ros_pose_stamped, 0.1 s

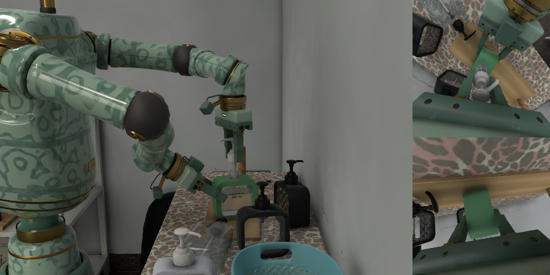R 478 3 832, 78 25 -58, -29 96 3, 54. L 518 11 928, 0 0 -100, -51 86 0, 34. Base. Camera 553 -1241 1260, -8 97 -22, 100 8 -3
right_pose: {position: {x: 0.4776, y: 0.0028, z: 0.8318}, orientation: {x: -0.122, y: 0.880, z: 0.081, w: 0.452}}
right_gripper: {position: 0.0536}
left_pose: {position: {x: 0.5182, y: 0.0114, z: 0.9281}, orientation: {x: -0.264, y: 0.965, z: -0.002, w: 0.002}}
left_gripper: {position: 0.0337}
base: {forward: 0.0000, left: 0.0000, turn_left: 0.000}

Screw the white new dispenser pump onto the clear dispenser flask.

right_pose: {position: {x: 0.4777, y: 0.0029, z: 0.8314}, orientation: {x: -0.121, y: 0.880, z: 0.082, w: 0.452}}
right_gripper: {position: 0.0420}
left_pose: {position: {x: 0.5199, y: 0.0123, z: 0.9135}, orientation: {x: -0.264, y: 0.964, z: -0.008, w: -0.020}}
left_gripper: {position: 0.0233}
base: {forward: 0.0001, left: 0.0001, turn_left: 0.000}
